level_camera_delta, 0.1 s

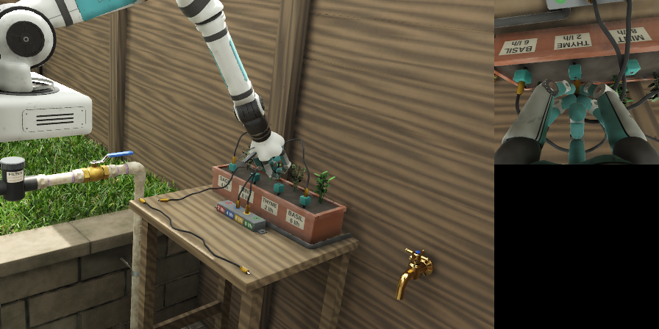R 142 466 1414, 44 81 39, 18 -51 84, 14, tips 0 -17 146, 16 -1 148, 6 3 135, 13 -17 93, -5 -6 135. Camera 1432, 3 31 95, 100 -10 0

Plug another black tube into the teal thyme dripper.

R502501500500500500502t500501499i503509500m488488484r500500501l515509485
